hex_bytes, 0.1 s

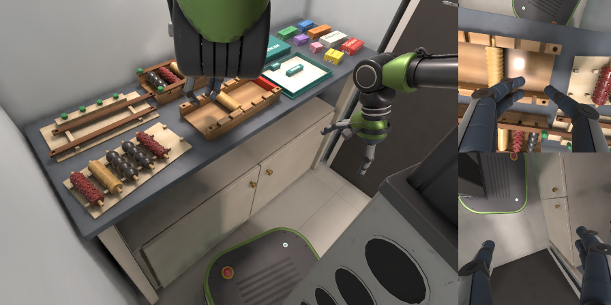R 348 546 492, -11 98 18, -50 -21 84, 126, tips 0 -75 146, 12 74 147, -12 74 147. L -48 455 586, 2 100 1, -71 3 -71, 31, tips 0 24 145, 12 -23 147, -12 -23 147. Base. Camera 1350, 4 76 65, 100 -5 0

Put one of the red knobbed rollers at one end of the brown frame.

8008008008008008000008008008008008008008008008007E291A80E7C07EB7E7C22800800800800800800800800800800800800
